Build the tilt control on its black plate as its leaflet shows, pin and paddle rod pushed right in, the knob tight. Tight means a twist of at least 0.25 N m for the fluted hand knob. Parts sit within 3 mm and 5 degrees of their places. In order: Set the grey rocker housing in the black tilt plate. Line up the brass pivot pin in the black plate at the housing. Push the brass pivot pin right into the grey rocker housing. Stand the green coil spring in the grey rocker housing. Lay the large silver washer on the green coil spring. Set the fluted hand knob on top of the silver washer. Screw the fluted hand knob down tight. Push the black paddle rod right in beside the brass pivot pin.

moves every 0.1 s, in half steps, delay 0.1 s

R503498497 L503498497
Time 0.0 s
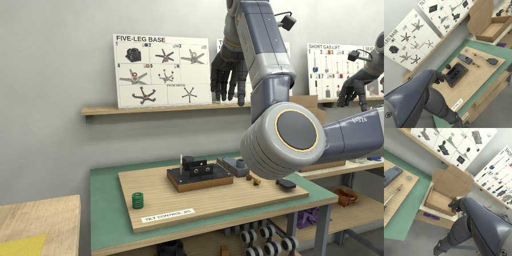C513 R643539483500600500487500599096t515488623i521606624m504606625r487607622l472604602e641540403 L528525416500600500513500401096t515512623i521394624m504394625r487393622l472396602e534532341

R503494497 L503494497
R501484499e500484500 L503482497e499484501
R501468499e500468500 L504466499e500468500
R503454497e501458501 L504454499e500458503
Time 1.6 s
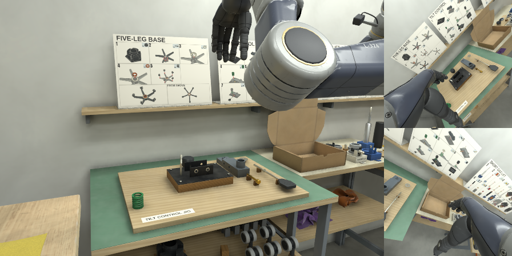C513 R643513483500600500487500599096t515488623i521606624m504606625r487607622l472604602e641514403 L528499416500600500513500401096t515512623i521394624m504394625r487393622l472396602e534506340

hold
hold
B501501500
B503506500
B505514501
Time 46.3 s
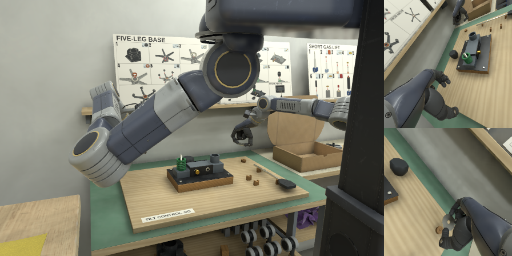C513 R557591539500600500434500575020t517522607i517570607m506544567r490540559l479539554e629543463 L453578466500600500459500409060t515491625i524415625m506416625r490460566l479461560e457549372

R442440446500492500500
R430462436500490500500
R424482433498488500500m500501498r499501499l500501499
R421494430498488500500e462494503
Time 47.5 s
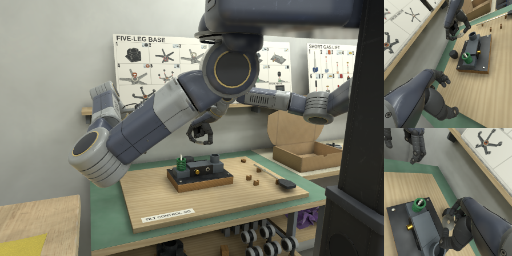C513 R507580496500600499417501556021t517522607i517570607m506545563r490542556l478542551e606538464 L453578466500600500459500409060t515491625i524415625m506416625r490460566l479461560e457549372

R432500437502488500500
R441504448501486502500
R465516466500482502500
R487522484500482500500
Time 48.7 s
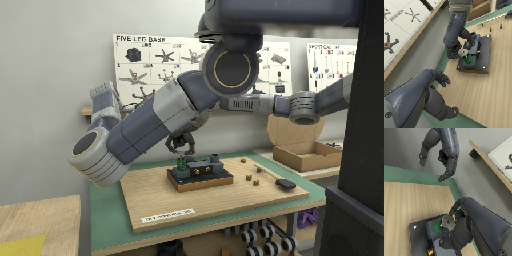C513 R491586483500600499409500541021t517522607i517570607m506545563r490542556l478542551e592537459 L453578466500600500459500409060t515491625i524415625m506416625r490460566l479461560e458549372

R502512499
R503514497
R502520499t499503498i501496500m500500501r500501501l501499501
R500514498t499503499i500497500r500500501
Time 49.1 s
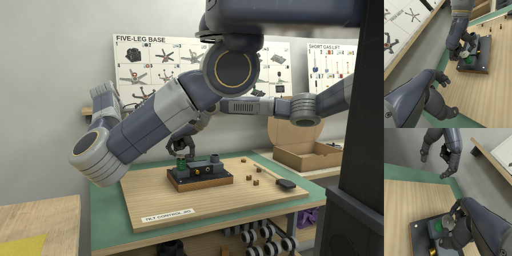C513 R491589483500600499409500541021t517522607i517570607m506545563r490542556l478542551e592539458 L453578466500600500459500409060t515491625i524415625m506416625r490460566l479461560e458549372

R502506499t500501500i500499500l500500501
R502502499t500499500i500500499m500500499r500500499l500501499
Rt500498500i500502499m500500499r500500499
Rt499496500i500503499l500500499
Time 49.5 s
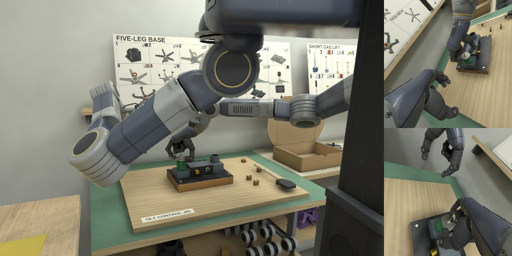C513 R491591483500600499409500541022t517521607i517572608m506545563r490542557l478542551e592540458 L453578466500600500459500409060t515491625i524415625m506416625r490460566l479461560e457549372

Rt499495501i500504500
Rt499494501i499505500m500499505r500499502l500498503
Rt499497500m500498507r500498506
Rm500498508r500500505l501498506
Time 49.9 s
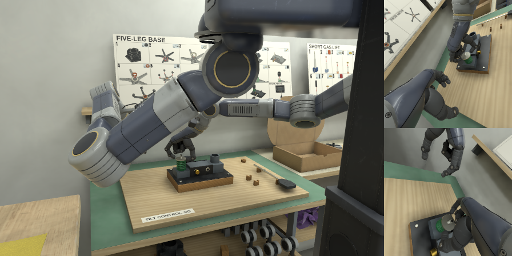C513 R491591483500600499409500541030t516515608i516577607m506544565r490542557l478541552e592540458 L453578466500600500459500409060t515491625i524415625m506416625r490460566l479461560e457549372

Rm500500506r500499503l501500504
R504498499m500501505r500500502l501500502
Rr500500502l500500502
Rr500500502
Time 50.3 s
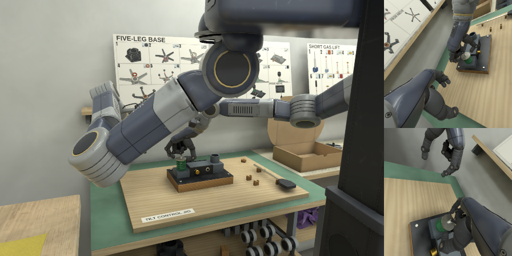C513 R491591483500600499409500541031t516515607i516578607m506543573r490541562l479540557e592540458 L453578466500600500459500409060t515491625i524415625m506416625r490460566l479461560e458549372

Rr500500502
Rr500500502l500500501
R503486497r500500502 L506500501500498500500
R503466497l501500501 L514500512500496500500
R518450501500496500500 L526502527502494500500
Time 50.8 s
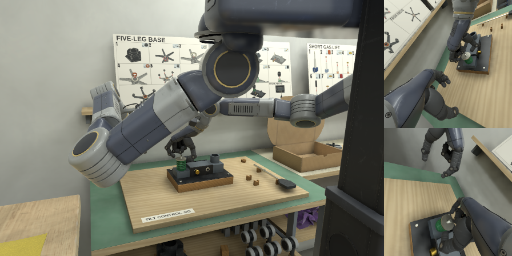C513 R491589483500600499409500541031t516515607i516578607m506544574r490541565l478540559e592540458 L454578466500600500460500408060t515491625i524415625m506416625r490460566l479461560e458549372

R547446504500490500500 L538506545502490500500
R575458507500484500500 L552510561500488500500e497498545
R597480508500480500500e586514520 L564512574500486502500e496496557
R609494509500476500500e594520512 L566514581500482502500e501500566
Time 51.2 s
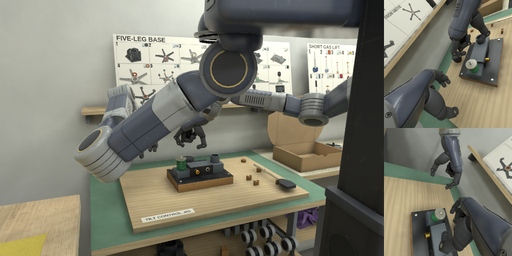C513 R503579484500600500405500532031t516515607i516578607m506544574r490541566l479540559e602539462 L463580478500600500467500405061t515491625i524415625m506416625r490460566l479461560e458550379

R612500508498474500500e593524501 L567514583500482500500e506500572
R610500508498474500500e588522494 L566512581502482500500e512498575
R610500508499474498500e584520488 L564512580502482500500e517496579
R610502508500474498500e579518483 L565514583502482500500e522492582
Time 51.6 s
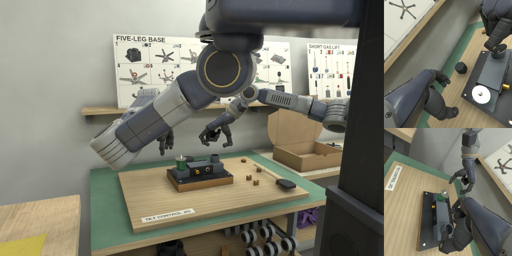C513 R527579487500600500401500514031t516515607i516578607m506544574r490541566l479540559e623544463 L478584496500600499481499402061t515491625i524415625m506416625r490460566l479461560e459549394

R609508510500474500500e575516480 L567514583502482500500e528490586
R609516510498472500500 L564516580502484500500
R607526511498470500500 L561520578502484500500
R604534512498470500500 L547526560502486500500
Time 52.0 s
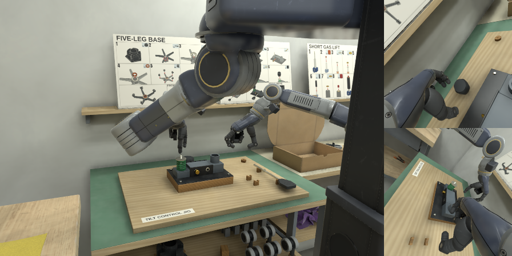C513 R550582489500600501400500494031t516515607i516578607m506544574r490541566l479540559e640548458 L492588515500600499493499400061t515491625i524415625m506416625r490460566l479461560e465547413

R602540514499470498500 L526536529
R596544512499470498500e536504480 L508532508
R588548510500472498500e529502483 L500514498
R568550509500480500500e516506486
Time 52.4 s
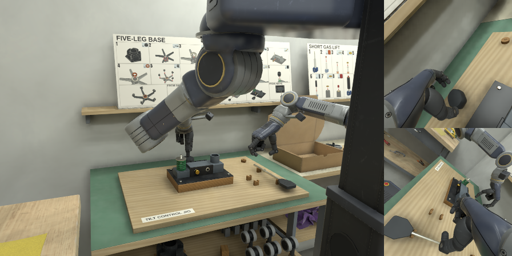C513 R572591492500600500404500471031t516515607i516578607m506544574r490541566l479540559e650552451 L497594521500600500498500400061t515491625i524415625m506416625r490460566l479461560e471548421

R536548503498490500500e502508490
R513536499
R502516499500498498500
hold
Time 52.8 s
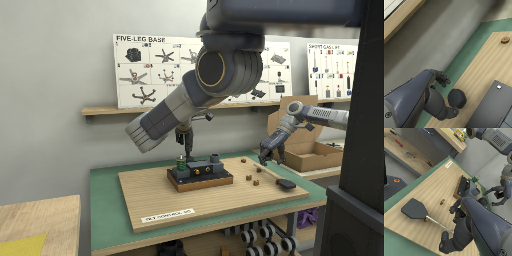C513 R579600493500600499407500464031t516515607i516578607m506544574r490541566l479540559e652553448 L497594521500600500498500400061t515491625i524415625m506416625r490460566l479461560e471548420

hold
L500498498
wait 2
R498500500
L499498498
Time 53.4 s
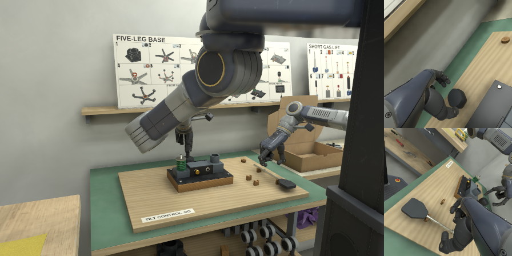C513 R579600493501600500407500464031t516515607i516578607m506544574r490541566l479540559e652553448 L497594521500600500498500400061t515491625i524415625m506416625r490460566l479461560e471548420

hold
R500498498
hold
L500502498
L503518497500508500500
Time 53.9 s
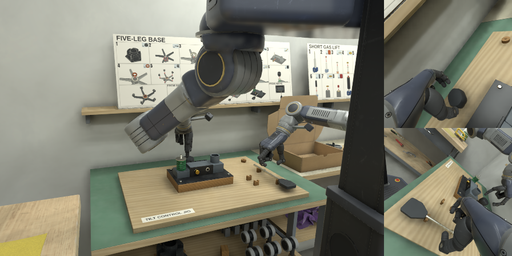C513 R579600493501600500407500464031t516515607i516578607m506544574r490541566l479540559e652553448 L497594521500600500498500400061t515491625i524415625m506416625r490460566l479461560e471548420

L503532497500514500500
L501538496500510500500
L501536496t500495500i500505500m500504500
L501522496t500494500i500506500m500505500
